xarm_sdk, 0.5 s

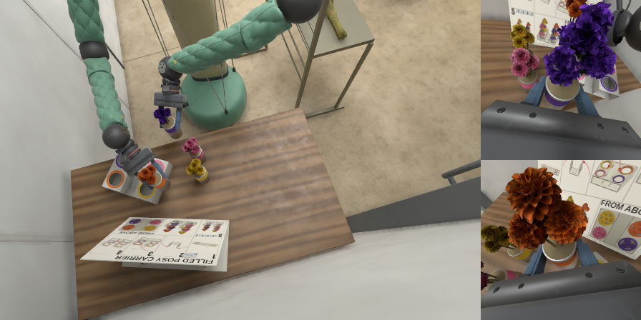R 914 -108 160, 67 48 -57, 58 -81 0, 53. L 706 -50 188, 81 -21 -55, -25 -97 0, 53. Base. Camera 1168 248 1059, -32 -4 -95, 9 99 -7
right.set_servo_cartesian([913.5, -108.3, 160.0, 179.9, -55.3, 35.8])
right.set_gripper_position(408)
left.set_servo_cartesian([706.5, -50.4, 188.2, 179.9, -56.8, -14.1])
left.set_gripper_position(408)
base.move(0.0, 0.0, 0.0)

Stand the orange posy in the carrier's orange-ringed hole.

right.set_servo_cartesian([894.3, -185.3, 170.1, 180.1, -55.1, 33.5])
right.set_gripper_position(340)
left.set_servo_cartesian([706.3, -50.6, 188.5, 179.8, -56.8, -14.1])
left.set_gripper_position(336)
base.move(0.1, 0.0, 0.0)
